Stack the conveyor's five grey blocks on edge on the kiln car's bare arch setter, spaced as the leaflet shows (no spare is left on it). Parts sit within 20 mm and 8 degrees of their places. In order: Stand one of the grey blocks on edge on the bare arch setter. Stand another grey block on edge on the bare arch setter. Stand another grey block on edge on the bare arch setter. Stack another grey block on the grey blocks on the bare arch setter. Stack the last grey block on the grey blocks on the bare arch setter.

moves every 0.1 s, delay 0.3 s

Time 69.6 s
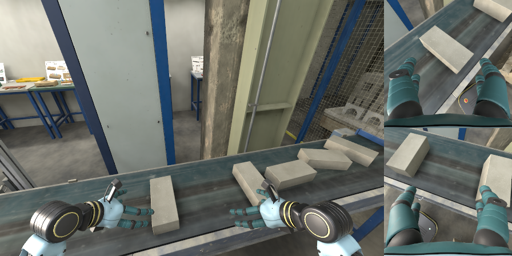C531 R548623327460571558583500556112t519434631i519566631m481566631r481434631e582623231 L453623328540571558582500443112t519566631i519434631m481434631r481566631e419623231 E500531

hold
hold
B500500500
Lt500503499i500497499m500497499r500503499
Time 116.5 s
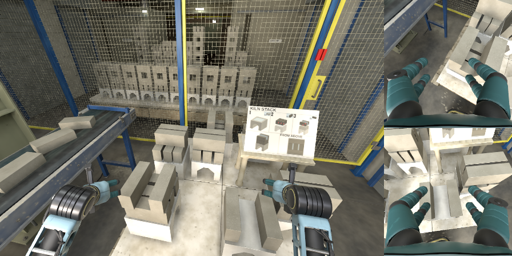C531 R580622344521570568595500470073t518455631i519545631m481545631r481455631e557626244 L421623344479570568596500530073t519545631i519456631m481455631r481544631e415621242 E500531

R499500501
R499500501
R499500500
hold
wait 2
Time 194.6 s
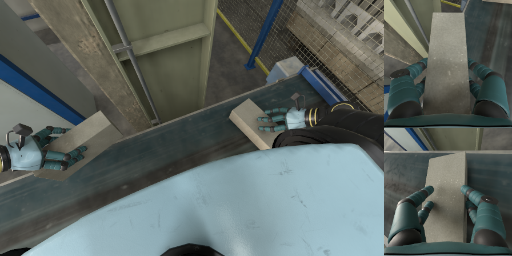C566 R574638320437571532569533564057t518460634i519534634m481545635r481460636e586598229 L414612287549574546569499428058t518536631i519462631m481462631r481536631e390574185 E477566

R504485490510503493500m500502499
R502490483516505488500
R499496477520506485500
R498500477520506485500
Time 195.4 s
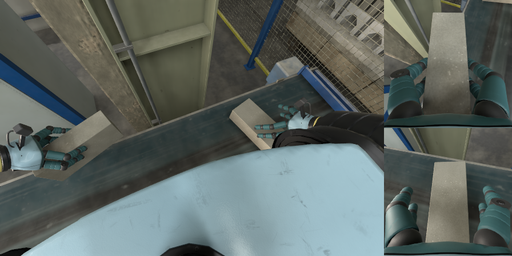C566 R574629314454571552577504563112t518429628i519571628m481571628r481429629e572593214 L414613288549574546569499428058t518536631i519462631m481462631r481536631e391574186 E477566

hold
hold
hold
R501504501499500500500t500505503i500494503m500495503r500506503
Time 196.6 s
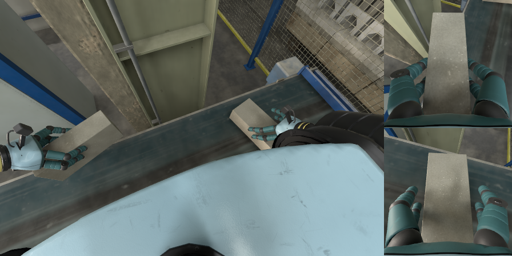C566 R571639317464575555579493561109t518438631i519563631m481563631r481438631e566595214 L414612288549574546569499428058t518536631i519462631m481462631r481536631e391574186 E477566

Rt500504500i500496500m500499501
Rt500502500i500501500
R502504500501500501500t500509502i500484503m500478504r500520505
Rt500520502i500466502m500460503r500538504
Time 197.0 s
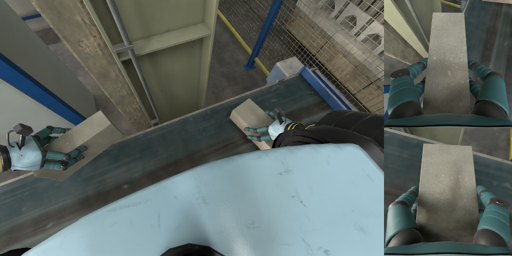C566 R570645319465577554579493561099t518443631i519559631m481562630r481436630e566597217 L414613288549574546569499428058t518536631i519462631m481462631r481536631e391574186 E477566

Rt500529500i500453497m500449498r500550500
Rt500529500i500454497m500454498r500543500
R501503499t500529500i500454497m500457499
R501503499m500459499
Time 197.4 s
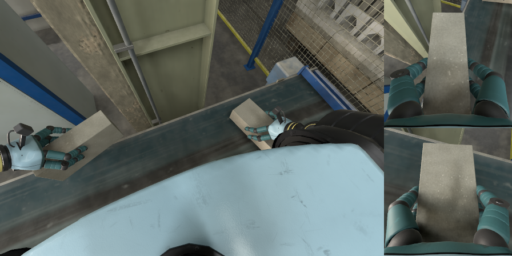C566 R570645319465577553579494561095t518445632i519557632m481558631r481442631e567598218 L414613288549574546569499428058t518536631i519462631m481462631r481536631e391574186 E477566

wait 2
R503503500500500503500
R505501502497500507500
R511498507489500517500
R518494513481500528500
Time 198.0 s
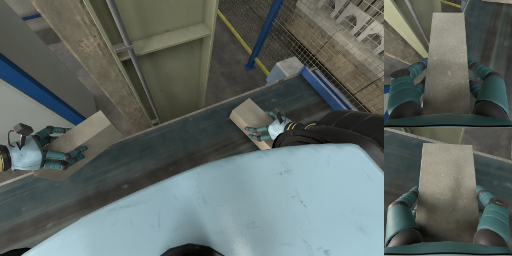C566 R570645319465577553579494561094t518445631i519556632m481556630r481443631e566598218 L414613288549574546569499428058t518536631i519462631m481462631r481536631e391574186 E477566

R525494518474500536500
R529495522471500539500i500455497m500456499r500544500
R531499523471500539500
R532503524472499538500
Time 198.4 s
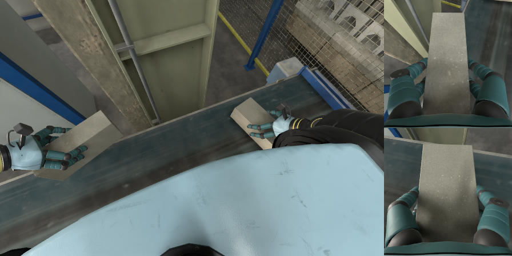C566 R573644321454576546579511561094t518445631i519555632m481556630r481443631e575600225 L415613288549574546569499428058t518536631i519462631m481462631r481536631e392574187 E477566

R530506523474499536500e537490567
R528507521477499532500e535481563
R523506517484500523500e527480550
R518504513492501514500e517484535
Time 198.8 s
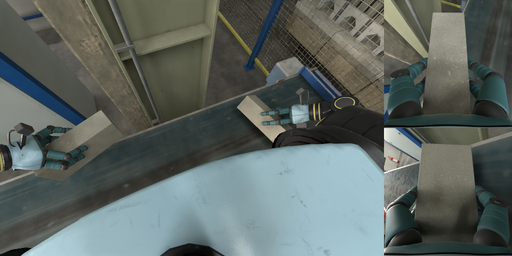C566 R580641327426563524565558550094t518444631i519554632m481553631r481441630e592603248 L415613288549574546569499428058t518536631i519462631m481462631r481536631e392574187 E477566

R512501508498501506500
R509499505
hold
hold
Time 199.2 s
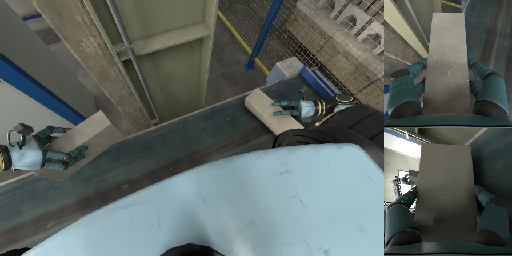C566 R586642332406533508534591526094t518443631i519553632m481552631r481440630e601597267 L414613288549574546569499428058t518536631i519462631m481462631r481536631e391574186 E477566

R506499502503500499500
Rt500523502i500467499m500470500r500535503
R508498503t500508501i500489501m500490501r500512502
R510497505t500499500i500501500m500501500r500499500
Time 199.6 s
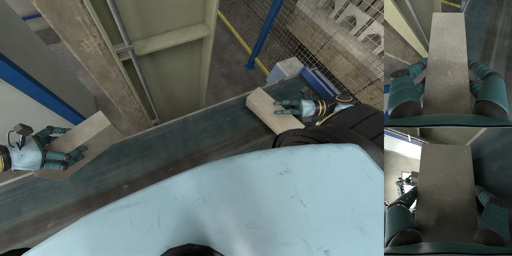C566 R587642332406532508533591525094t518443631i519553632m481552631r481440630e603596268 L414613288549574546569499428058t518536631i519462631m481462631r481536631e391574186 E477566

R515495509t500497500i500503500m500503500r500497500
R519492512t500496501i500505501m500506501r500496501
R521489512503500497500t500496501i500508500m500511500r500497502
R516489509505500494500i500505500m500511500r500499502
R506487500512500486500t501500500i500503499r500502501
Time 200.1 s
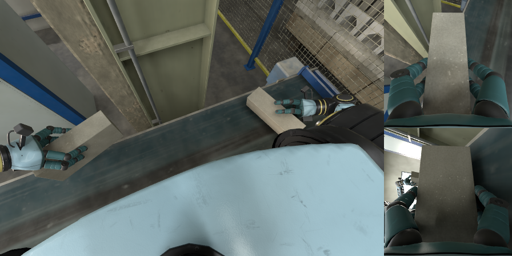C566 R589642333406532509533591525099t518440630i519555632m481553631r481436629e603596269 L414613288549574546569499428058t518536631i519462631m481462631r481536631e391574186 E477566

R498484493518500479500m500505499r500503500
R495485489517501480500m500499500r500503500
R496489491513501486500m500497500
R499494495507501493500
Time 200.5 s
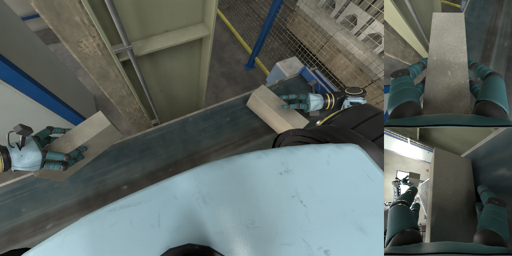C566 R593639337408538511539587531109t518437631i519562632m481565631r481434631e604593269 L414613287549574546569499428058t518536631i519462631m481462631r481536631e390575185 E477566

Rm500498500
hold
hold
hold
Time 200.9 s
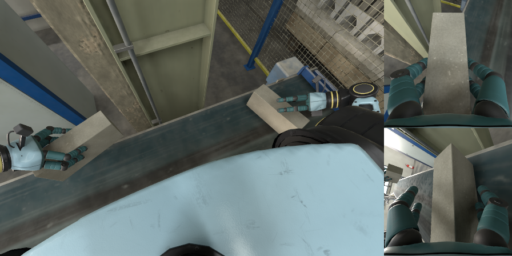C566 R592635335418554519556570544108t519437631i519562631m481564631r481437631e605593256 L414613288549574546569499428058t518536631i519462631m481462631r481536631e391575186 E477566

R500503496510499489500t500505500i500496500m500494500r500505500
R499505494519499478500
R498505493525499471500t500505500i500496500m500495500r500505500
R498504493525499471500t500505500i500496500m500495500r500505500
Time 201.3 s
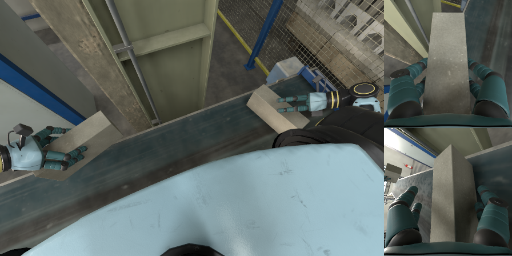C566 R591635335418554520557569544109t519437631i519562631m481563631r481437631e605593255 L414613287549574546569499428058t518536631i519462631m481462631r481536631e391574185 E477566

R498505493524499472500t500505500i500496500m500495500r500505500
R498506494522499475500t500505500i500496500m500495500r500505500
R499504495517500482500t500505500i500496499m500495500r500505500
R500502497511500489500t500505500i500496499m500495500r500505500
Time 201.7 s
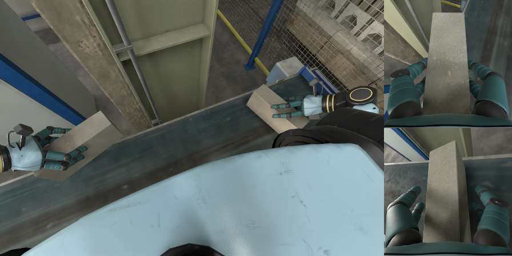C566 R591637334434568532571541557098t519443631i519558631m481557631r481443631e600594242 L414613287549574546569499428058t518536631i519462631m481462631r481536631e391574185 E477566

R502501498505500495500t500505500i500496500m500495500r500505500
Rt500505500i500495500m500495500r500505500
Rt500505500i500494500m500495500r500505500
Rt500505500m500495500r500505500
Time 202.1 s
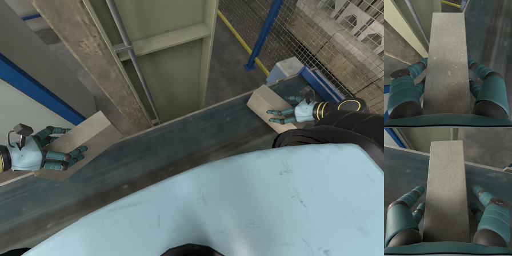C566 R590638333456574551577502564085t519451631i519552631m481550631r481449631e593595231 L414613288549574546569499428058t518536631i519462631m481462631r481536631e391574186 E477566

Rt500505500i500495500m500495500r500505500
Rt500505500i500495500m500495500r500505500
Rt500505500i500495500m500495500r500505500
Rt500499500i500495500m500495500r500505500
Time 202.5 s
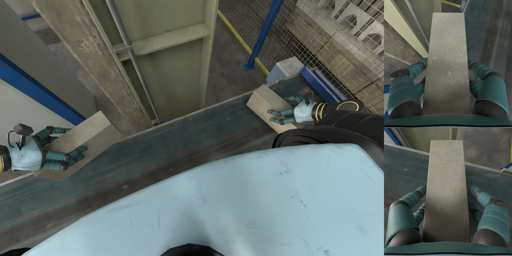C566 R590639333457574551577500564073t519457631i519547631m481545631r481455631e592595231 L414613287549574546569499428058t518536631i519462631m481462631r481536631e391574185 E477566

Rt500499500i500495500m500495500r500505500
Ri500495500m500495500r500499500
Ri500495500m500500501
Ri500495500m500501500
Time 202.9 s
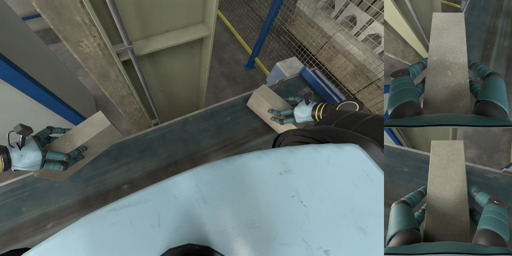C566 R590639333457574551577500564065t519460631i519541631m481539631r481459631e593595231 L414613287549574546569499428058t518536631i519462631m481462631r481536631e391574186 E477566

Rt500505500i500493500m500492500r500509500
Rt500516498i500478496m500476495r500525496
Rt500526495i500464489m500463488r500539490
Rt500528494i500460486m500460486r500542487
Rm500460486
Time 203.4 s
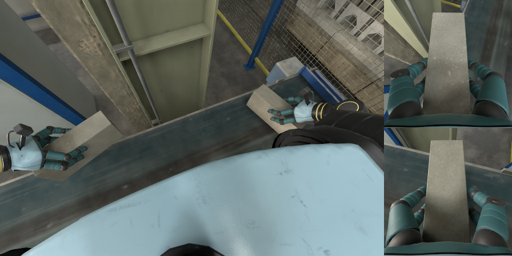C566 R590639333457574551577500564062t519459631i519537631m481537631r481459631e592595231 L414613287549574546569499428058t518536631i519462631m481462631r481536631e391574185 E477566

hold
R502499499
R502496499
R502488500
R502476502
R500458505
R496441507
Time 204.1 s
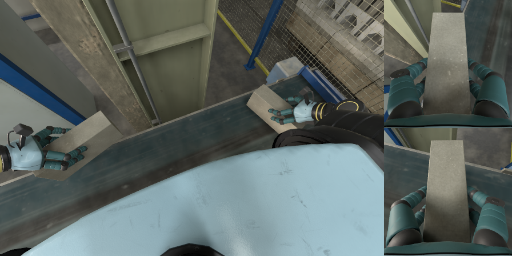C566 R590639332457574551577500564058t519461631i519536631m481536631r481461631e592595230 L414613287549574546569499428058t518536631i519462631m481462631r481536631e391574185 E477566

R488438506502498500500
R479444505502495500500e519490514
R465460504501491500500
R452473503501487501500
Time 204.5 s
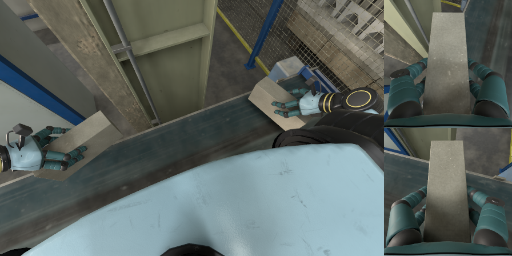C566 R588627334457575551577501564058t518461631i519536631m481536631r481461631e594593230 L414612287549574546569499428058t518536631i519462631m481462631r481536631e389574184 E477566

R440484502501484501500
R433487500501482501500
R430489499501481501500
R429488499501480502500
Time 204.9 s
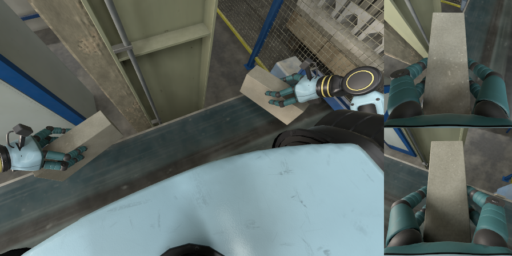C566 R575616338452575545569500572058t518462631i519536631m481536631r481461631e600591236 L414612287549574546569499428058t518536631i519462631m481462631r481536631e390574184 E477566

R432488499502480502500
R435488499501481501500
R442489499501483501500
R450489499501486501500e503493552
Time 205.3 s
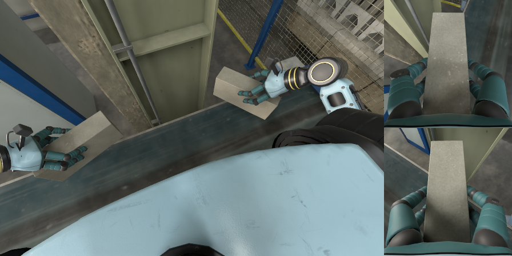C566 R549615339443575533550501587058t518462631i519536631m481536631r481461631e605591247 L414613287549574546569499428058t518536631i519462631m481462631r481536631e391575184 E477566

R465489499501490502500e501494539
R479489498501493502500
hold
hold
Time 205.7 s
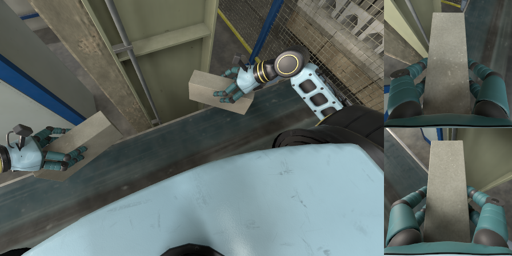C566 R527615340438575520531501595058t518461631i519536631m481536631r481461631e607590266 L414613287549574546569499428058t518536631i519462631m481462631r481536631e391575183 E477566

R504490497
hold
hold
hold
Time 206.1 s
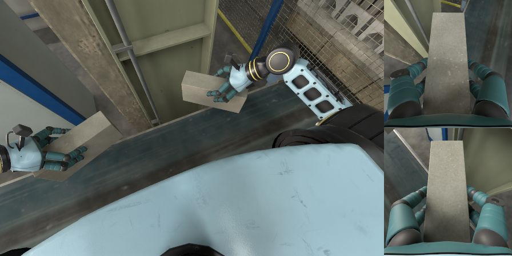C566 R523615340436575517527501596058t518462631i519536631m481536631r481461631e607589272 L414612286549574546569499428058t518536631i519462631m481462631r481536631e391575183 E477566

B500503500
B500510500
B500517500
B500524500
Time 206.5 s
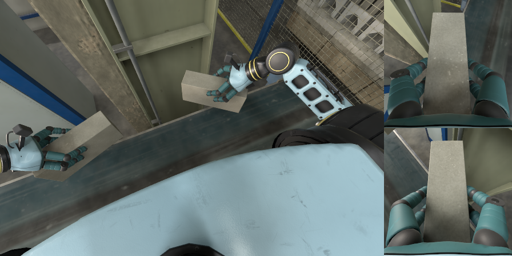C566 R523615340436575518527501596058t518462631i519536631m481536631r481461631e607589272 L414613287549574546569499428058t518536631i519462631m481462631r481536631e391575183 E477566

R499490494501500500500 B500531501
B500538501
B499544501
B499549500
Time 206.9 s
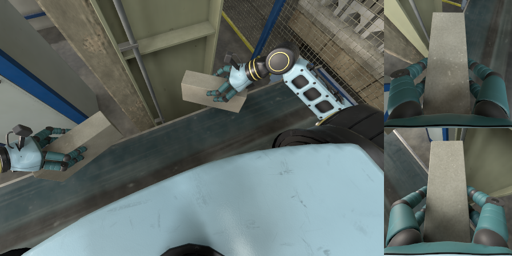C566 R522615340436575518527501596058t518462631i519536631m481536631r481461631e607589272 L414612286549574546569499428058t518536631i519462631m481462631r481536631e391575184 E477566

B500553500
B500558501
B499561501
B499564501
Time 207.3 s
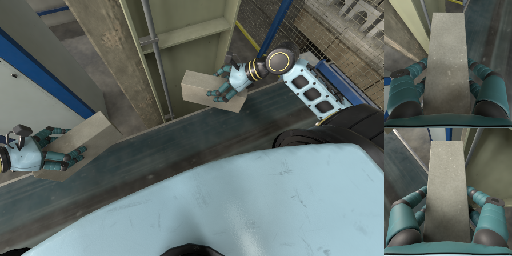C566 R523615340436575518527500596058t518462631i519536631m481536631r481461631e609589273 L414612286549574546569499428058t518536631i519462631m481462631r481536631e393575184 E477566

B500566501
B500568501
B499568501
B499568501
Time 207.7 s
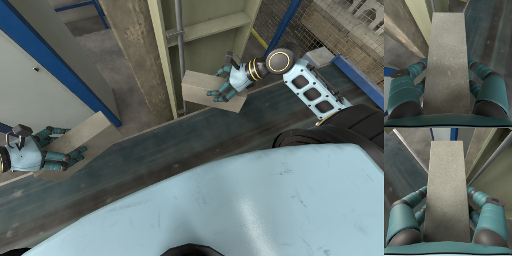C566 R523615340436575518527500596058t518462631i519536631m481536631r481461631e610589273 L414613287549574546569499428058t518536631i519462631m481462631r481536631e394575185 E477566

B499567501
B500565501
B500562501
B499559500
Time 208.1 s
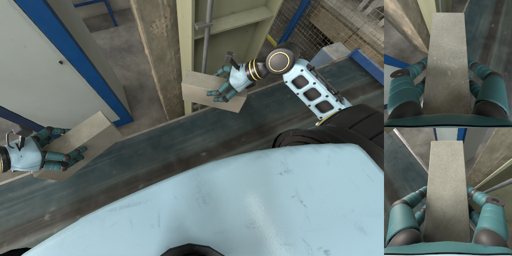C566 R523615340436575518527500596058t518462631i519536631m481536631r481461631e611589273 L414613287549574546569499428058t518536631i519462631m481462631r481536631e395575185 E477566

B499555500
B500550501
B500545501
B499539500
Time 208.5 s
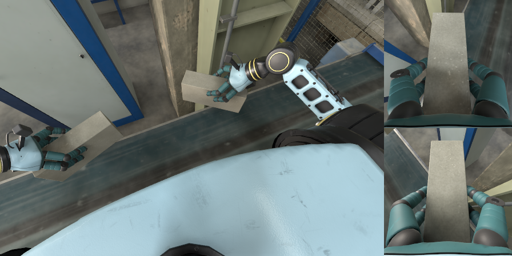C566 R523615340436575518527500596058t518462631i519536631m481536631r481461631e611589273 L414613287549574546569499428058t518536631i519462631m481462631r481536631e395575185 E477566

B499533500
B500527500
B500520500
B500512500
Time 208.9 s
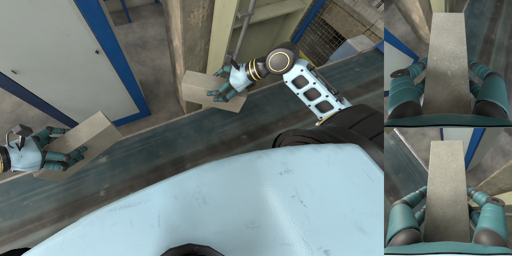C566 R523615340436575518527500596058t518461631i519536631m481536631r481461631e610589273 L415613287549574546569499428058t518536631i519462631m481462631r481536631e394575184 E477566

B500505500
B498501497
B493501491
B487502483
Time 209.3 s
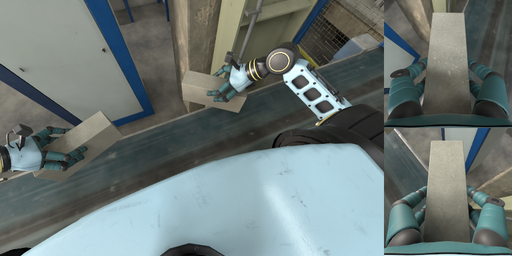C566 R523615340436575518527500596058t518461631i519536631m481536631r481461631e609589272 L415613287549574546569499428058t518536631i519462631m481462631r481536631e392575184 E477566

B481503476
B476504469
B470505463
B465506456
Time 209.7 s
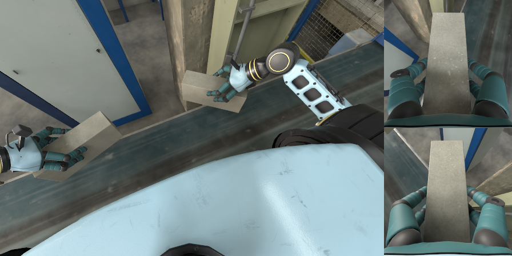C566 R523615340436575518527501596058t518462631i519536631m481536631r481461631e607589270 L414613286549574546569499428058t518536631i519462631m481462631r481536631e391575182 E477566

B461507449
B457508443
B453509439
B449510434
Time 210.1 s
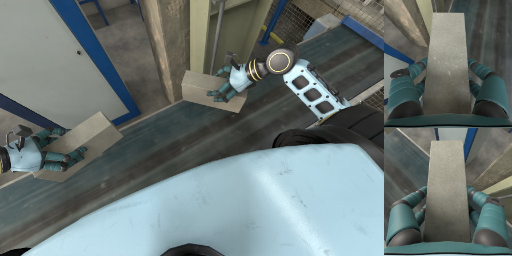C566 R523615340436575518527500596058t518462631i519536631m481536631r481461631e606589275 L414613286549574546569499428058t518536631i519462631m481462631r481536631e392575182 E477566

B445511429
B442511425
B440512423
B438513420
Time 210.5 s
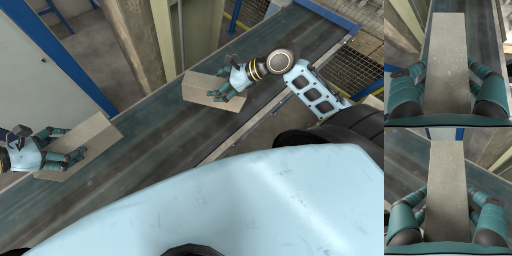C566 R523615340436575518527500596058t518462631i519536631m481536631r481461631e605589276 L414613286549574546569499428058t518536631i519462631m481462631r481536631e391575182 E477566

B437514417
B436514416
B435514416
B435514416
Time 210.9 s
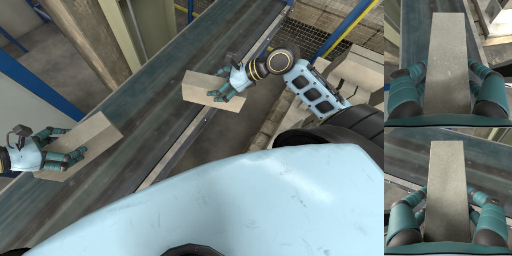C566 R523615340436575518527500596058t518462631i519536631m481536631r481461631e607589271 L414612286549574546569499428058t518536631i519462631m481462631r481536631e390575183 E477566

B435514416
B436513417
B438513418
B440513421
